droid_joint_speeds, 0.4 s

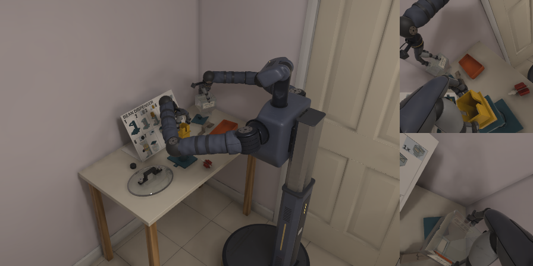R joints 83 33 -83 71 45 -85 63, 693 -281 223, -10 -18 -98, 89 -47 -1, 85, tips 15 -4 124, 24 95 125, 6 96 125, -10 43 56, -22 42 51. L joints 74 32 -66 80 101 -78 -49, 567 88 244, 0 0 -100, 3 100 0, 52, tips 15 -12 124, 24 -79 125, 6 -79 125, -10 -42 56, -22 -42 51. Torso joints 729. Base. Camera -615 1427 1441, 51 -64 -57, -78 -62 0

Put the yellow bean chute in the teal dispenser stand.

[0.00, 0.00, 0.00, 0.00, 0.00, 0.00, 0.00, 0.27, 0.000, 0.000, 0.000, 0.000, 0.000, 0.000, 0.000, 0.000, 0.000, 0.000, 0.000, 0.000, 0.000, 0.000, 0.000, -0.02, -0.02, -0.01, -0.01, -0.04, 0.03, -0.06, 0.61, 0.000, 0.000, 0.000, 0.000, 0.000, 0.000, 0.000, 0.000, 0.000, 0.000, 0.000, 0.000, 0.000, 0.000, 0.000, 0.000, 0.000, 0.000, 0.000]
